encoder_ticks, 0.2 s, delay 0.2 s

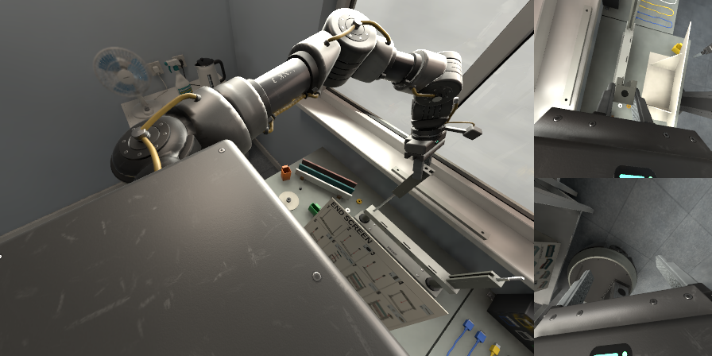R joints 14 48 -117 81 7 -31 149, 60 -402 654, 0 0 -100, -71 -71 1, 110. L joints 98 12 -113 61 -46 33 -118, 665 43 1157, 1 -51 -86, -100 1 -2, 28. Torso joints 925. Base. Head 55 57. Camera 91 57 1608, 32 45 -83, 82 -58 0
2207,2594,716,2965,2130,1691,3744,110,3161,2180,765,2746,1524,2427,710,28,925,0,0,2048,2672,2692

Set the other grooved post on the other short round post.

2207,2594,716,2966,2131,1690,3744,110,3103,2149,735,2683,1552,2432,687,0,925,0,0,2048,2672,2692
